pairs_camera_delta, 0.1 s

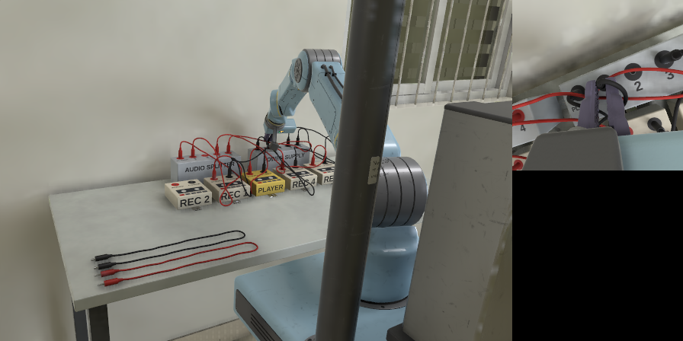R 40 -112 1500, -23 51 83, 95 -5 29, 9. Base. Camera 519, 5 -94 -33

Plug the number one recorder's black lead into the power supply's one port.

position x=-1 y=-3 z=+1 grip=-9 | base forward=+0 left=+0 turn_left=+0.0
